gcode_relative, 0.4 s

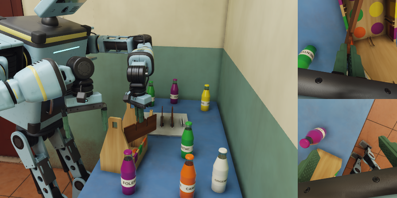R 417 -289 293, 9 -8 -99, -67 -74 0, 110. L 465 24 210, 3 7 -100, -94 34 0, 5. Base. Camera 902 -921 697, -36 86 -35, 92 39 1

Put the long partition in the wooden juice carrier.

T2 G91 G1 X-57.7 Y-24.6 Z-15.4 A0.0 B0.2 C2.0 S0.0
